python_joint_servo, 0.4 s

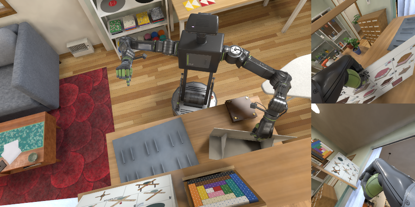R joints 145 88 -107 119 53 -25 50, 478 -330 1381, 90 25 -35, 34 8 94, 0, tips 21 44 80, 17 48 125, 6 44 74, -10 40 67, -22 38 60. L joints 87 65 -58 88 81 -81 22, 545 378 1130, 2 -14 -99, -100 2 -3, 0, tips 15 -35 125, 21 -48 125, 3 -47 124, -12 -46 122, -28 -48 109. Torso joints 412. Base. Camera 898 49 2226, -36 -22 -91, -24 96 -14
right.servo_j([2.533, 1.538, -1.871, 2.079, 0.934, -0.434, 0.878])
right.gripper.move(0.000)
right.move_thumb(0.021, 0.044, 0.080)
right.move_index(0.017, 0.048, 0.125)
right.move_middle(0.006, 0.044, 0.074)
right.move_ring(-0.010, 0.040, 0.067)
right.move_little(-0.022, 0.038, 0.060)
left.servo_j([1.524, 1.128, -1.004, 1.528, 1.406, -1.417, 0.384])
left.gripper.move(0.000)
left.move_thumb(0.015, -0.035, 0.125)
left.move_index(0.021, -0.048, 0.125)
left.move_middle(0.003, -0.047, 0.124)
left.move_ring(-0.012, -0.046, 0.122)
left.move_little(-0.028, -0.048, 0.109)
torso.move(0.412)
base.move(0.000, 0.000, 0.000)

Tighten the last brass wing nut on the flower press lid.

right.servo_j([2.531, 1.535, -1.873, 2.077, 0.930, -0.432, 0.882])
right.move_index(0.018, 0.047, 0.125)
right.move_ring(-0.010, 0.040, 0.066)
left.servo_j([1.492, 1.095, -1.014, 1.477, 1.375, -1.362, 0.358])
left.move_thumb(0.016, -0.059, 0.115)
left.move_index(0.019, -0.032, 0.117)
left.move_middle(0.005, -0.040, 0.120)
left.move_ring(-0.012, -0.045, 0.121)
